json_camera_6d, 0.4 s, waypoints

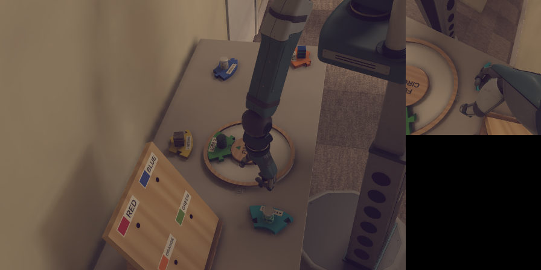R 140 111 1382, -40 35 85, 70 71 4, 40, tips 16 13 124, 22 66 96, 5 70 101. Base. Camera 2039, -9 -71 -70
{"arm": {"position": [0.140, 0.111, 1.382], "rotation": [0.591, -0.609, 0.529, 0.699, 0.714, 0.040], "gripper": 0.040, "thumb": [0.016, 0.013, 0.124], "index": [0.022, 0.066, 0.096], "middle": [0.005, 0.070, 0.101]}, "base": [0.000, 0.000, 0.000]}

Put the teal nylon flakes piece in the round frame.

{"arm": {"position": [0.181, 0.183, 1.317], "rotation": [0.788, -0.481, 0.384, 0.542, 0.838, -0.062], "gripper": 0.040, "thumb": [0.015, 0.013, 0.124], "index": [0.022, 0.066, 0.096], "middle": [0.005, 0.070, 0.101]}, "base": [0.000, 0.000, 0.000]}
